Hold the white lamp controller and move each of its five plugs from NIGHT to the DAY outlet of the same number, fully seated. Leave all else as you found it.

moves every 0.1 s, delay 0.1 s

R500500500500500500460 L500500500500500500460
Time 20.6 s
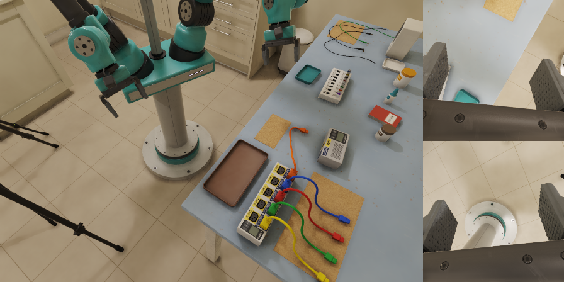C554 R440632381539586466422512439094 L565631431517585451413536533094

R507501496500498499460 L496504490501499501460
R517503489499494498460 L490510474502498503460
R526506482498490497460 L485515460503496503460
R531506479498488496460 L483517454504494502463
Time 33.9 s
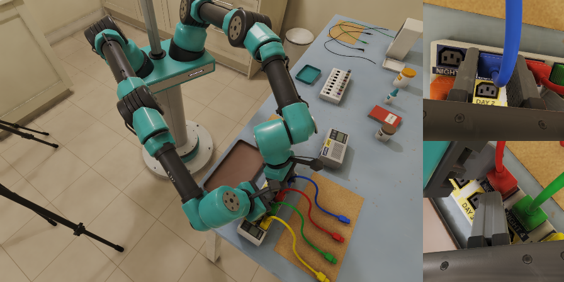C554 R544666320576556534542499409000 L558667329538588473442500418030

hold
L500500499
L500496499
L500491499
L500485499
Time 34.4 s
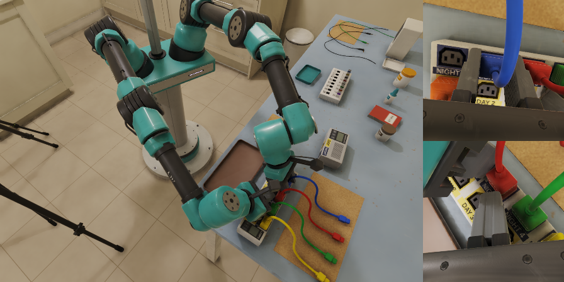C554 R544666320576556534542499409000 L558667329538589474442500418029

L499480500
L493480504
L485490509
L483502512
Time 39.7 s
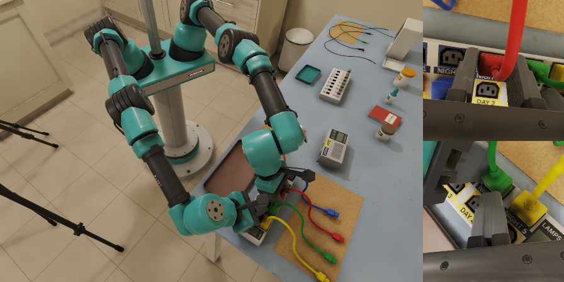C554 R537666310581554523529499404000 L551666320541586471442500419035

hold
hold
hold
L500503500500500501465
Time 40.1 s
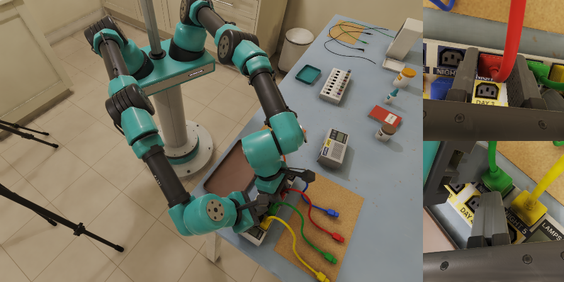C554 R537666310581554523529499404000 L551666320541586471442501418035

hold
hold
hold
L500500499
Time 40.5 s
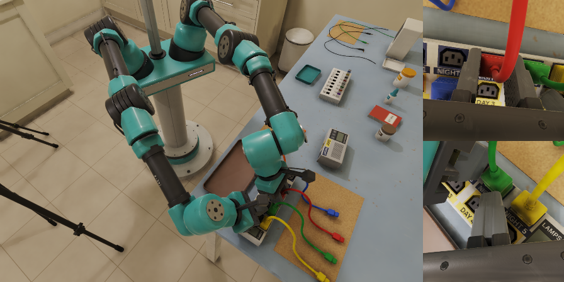C554 R537666310581554523529499404000 L551666320541587471442501418029

L500495499
L500489499
L500482499
L496479502
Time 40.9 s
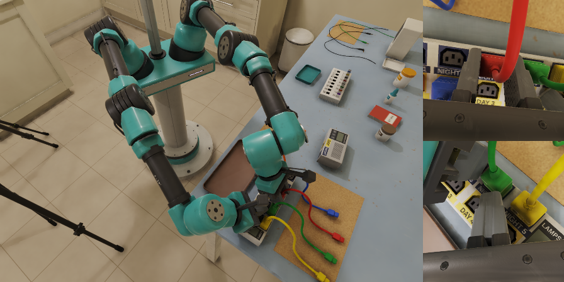C554 R537666310581554523529499404000 L551666320541587472442501418029

L489482507
L483498511
L484504511
L489505508
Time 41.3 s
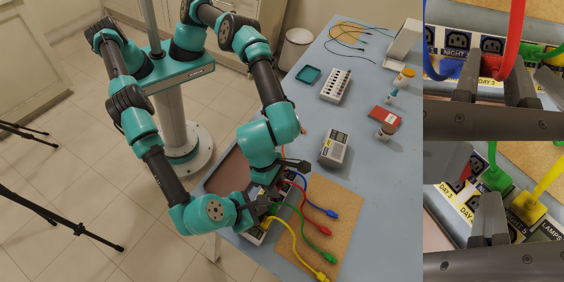C554 R537666310581554523529499404000 L546660323541586471442500419029

L495503504
hold
hold
hold
L499503499
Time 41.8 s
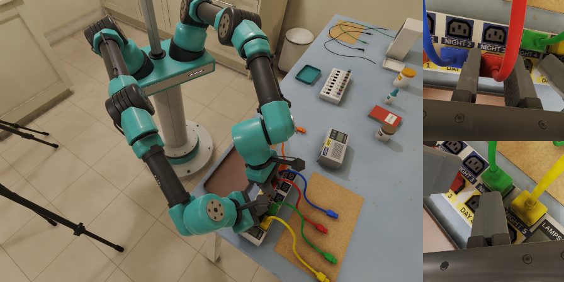C554 R537666310581554523529499404000 L545661325541587471442500418029

L498505499
L499507499
L500509500
hold
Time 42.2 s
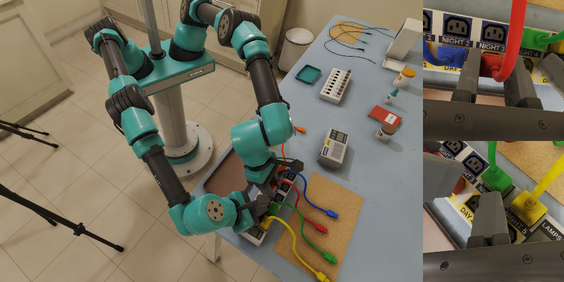C554 R537666310581554523529499404000 L544662325541587471442500418029

L501508500
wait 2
L501503500
L501499500
L501498500
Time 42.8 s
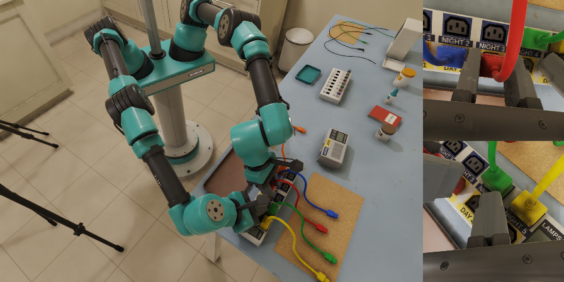C554 R537666310581554523529499404000 L544662325541587471442500419029

L501500500
L501505500
L501508499
L500506499
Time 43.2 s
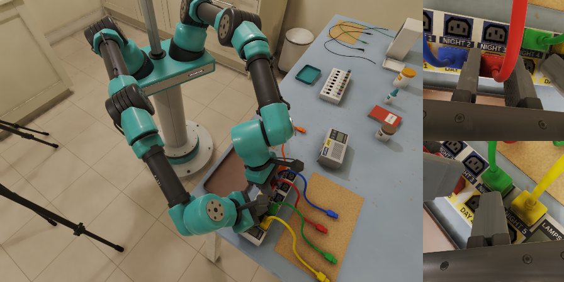C554 R537666310581554523529499404000 L544663325541587471442500419029

L500503500
hold
hold
L500507500
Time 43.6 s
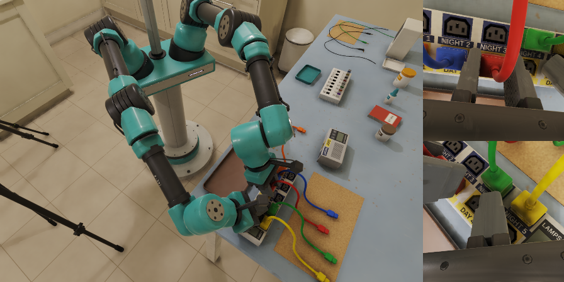C554 R537666310581554523529499404000 L544664325541586471442500419029

L500512500
L500516500
L500518500
L500520500
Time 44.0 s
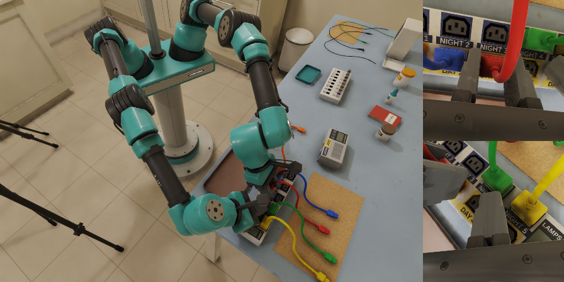C554 R537666310581554523529499404000 L544665325541586470442500418029

L500521500
L500519500
R502519503 L500518500
R502513503 L500509500
R501507503 L500501500
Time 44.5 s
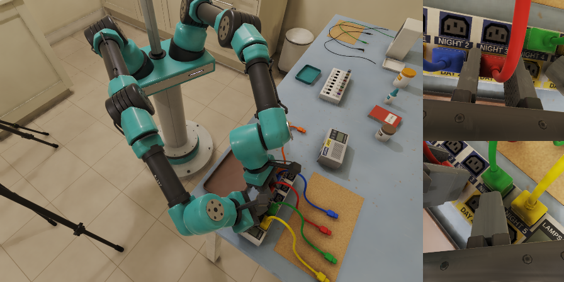C554 R537666310581554523529499404000 L544666325542586470442499418029

R501506503 L500499500
R501505502
hold
hold
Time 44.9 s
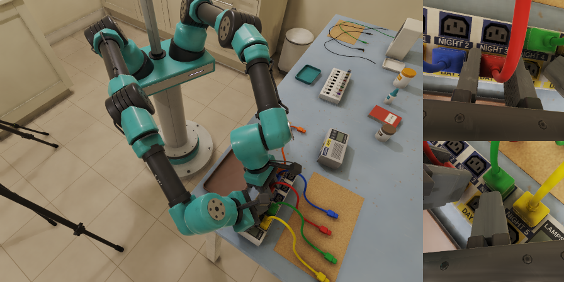C554 R538666311580555524529500404000 L544666325541586471442500418029

R500504505500503501500 L500499504500503500500
R499503510500506501500 L501499508500506500500
R498502514500507501500 L501500512501507500500
R498502514500507500500 L502500512501508500500
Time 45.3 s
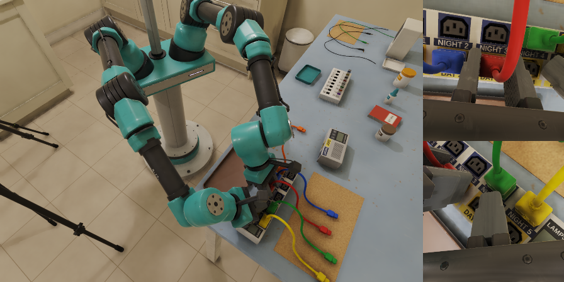C554 R537666313581556519523500403000 L544666326539586468438499422029

R498502514500507500500 L502501512502509500500
R498502509500504501500 L501507509
L500510505
L500507503
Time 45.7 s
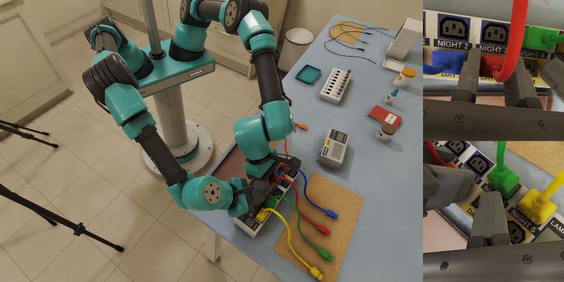C554 R536666318582556513516500401000 L545666330537586465432499427029

L500503503
L500502503
hold
hold
L500500500500500500500
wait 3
L500500500500500500510
L500500500500500500506
hold
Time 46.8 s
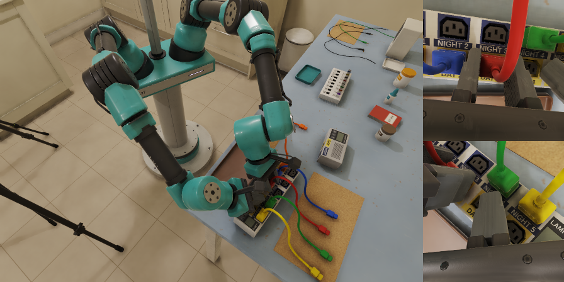C554 R536666318582556513516500401000 L545666329537586465432499427033

hold
L499500501
R499498495501497498500 L494496505501499500500
R495495488501494496500 L487491509501497500500
R489494482501494495500 L482489509
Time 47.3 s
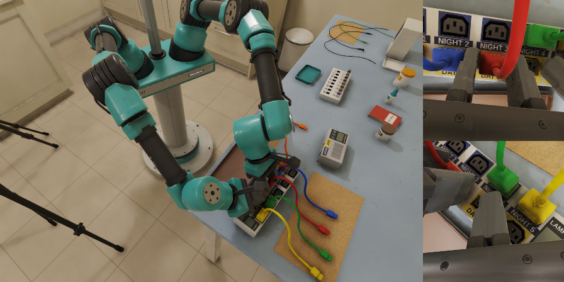C554 R536666317582555515517500402000 L544666330537586465432499426035

R486495481501496495500 L482491506500499499500
R488499484501497495500 L480494493
R493502490501497495500 L478498479500499499500
R497506496501498497500 L489502476499500499500
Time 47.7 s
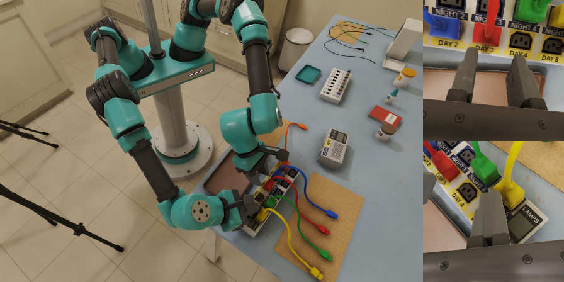C554 R531664310585549521524500403000 L536662332539586466434500425035

R499507499501499498500 L501502480499500499500
R501504500 L507502489
hold
L502500499
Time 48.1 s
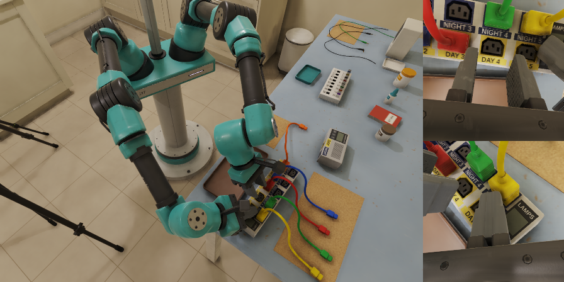C554 R530666308586545523526500404000 L534663324540585466435500424035

hold
R500503501 L501500499
R500507501 L509501492
R501513501 L519503484
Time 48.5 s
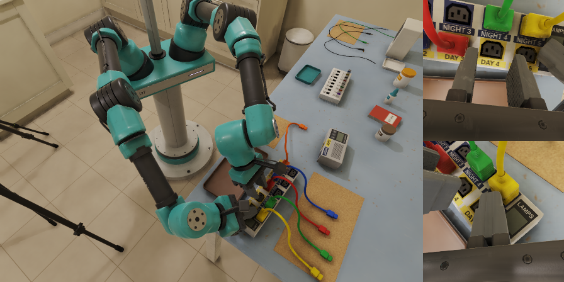C554 R530666308586545523526500404000 L534663323540585466435500424035

R501517501 L522507482
R501522502 L519509484
R501523502 L513510489
L507509493
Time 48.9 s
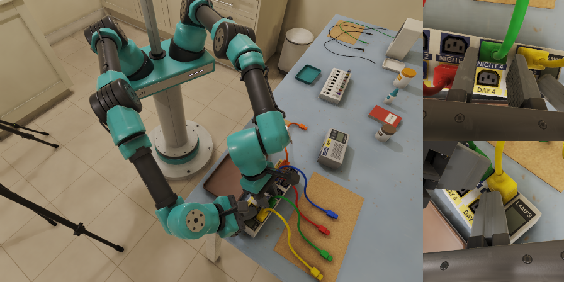C554 R530666308587544523526499403000 L542665317540585466435500424035

L503506497
hold
L500503499
hold
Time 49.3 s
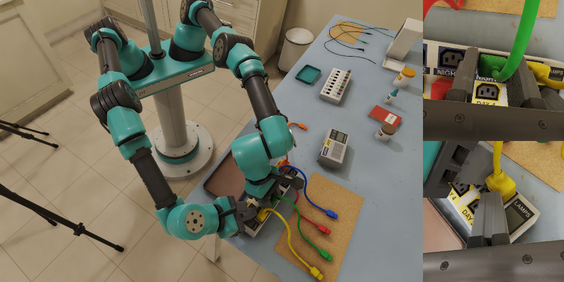C554 R530666307587543523526499403000 L544666315540585466435500424035

hold
L500503499499500500465
hold
hold
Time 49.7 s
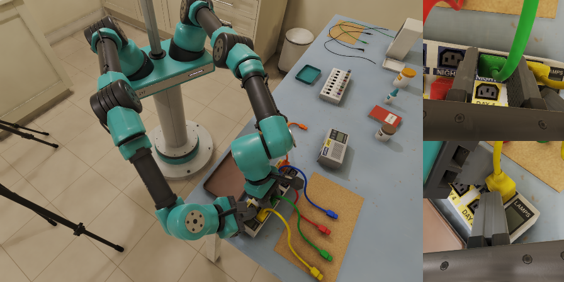C554 R530666307587543523526499403000 L544666315540585466435500424033

L500503499500500501500
hold
L500498499
L499493499
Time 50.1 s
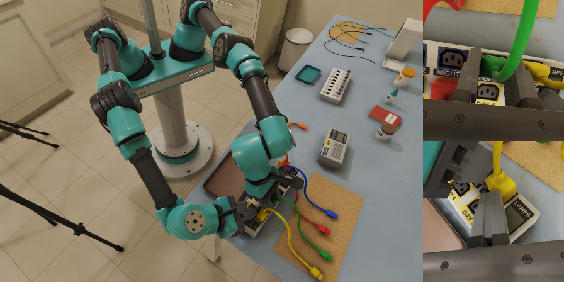C554 R530666307587543523526499403000 L544666315540585466435500424029

L499486499
L499480500
L493479504
L486486510
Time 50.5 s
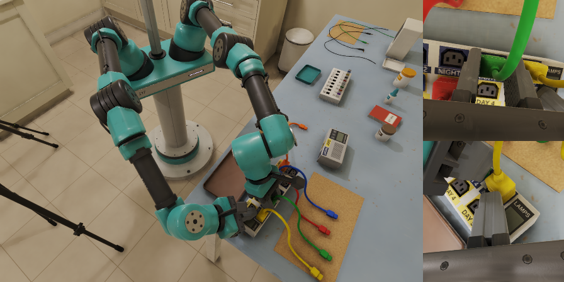C554 R530666307587543523526499403000 L544664315540585466435500424029

L484501513
L487505512
L492505507
L497502502
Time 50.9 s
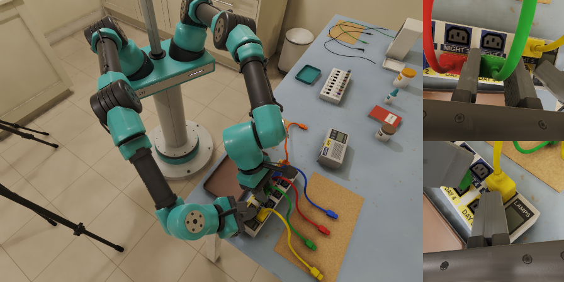C554 R530666307587543523526499403000 L538661320540585465435500424029

hold
hold
L500507500
L500512500
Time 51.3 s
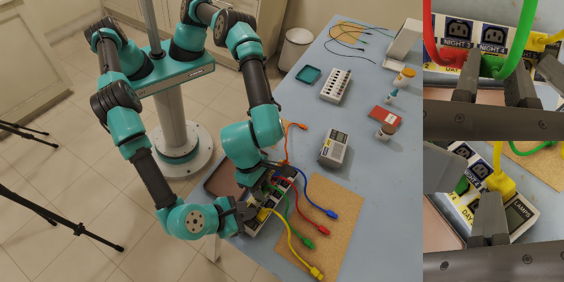C554 R530666307587543523526499403000 L537661321540585465435500424029

hold
L500504499
hold
hold
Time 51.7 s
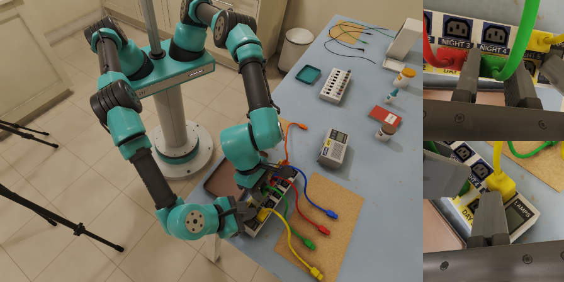C554 R530666307587543523526499403000 L537664321540585465435500424029

L500507499
L500513499
L500516499
L500517499
